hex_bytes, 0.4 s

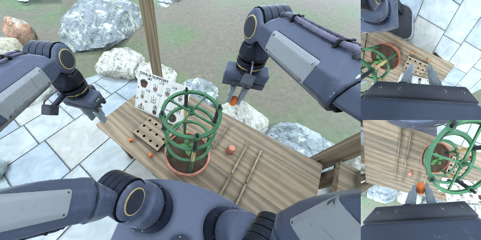R 180 356 340, 0 100 1, -96 0 28, 21. L -287 406 300, 0 100 0, -96 0 28, 36. Base. Camera 900, 0 81 58, 100 0 0

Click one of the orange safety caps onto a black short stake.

8249937E1800800800FFF803805801800800800ACB800800800
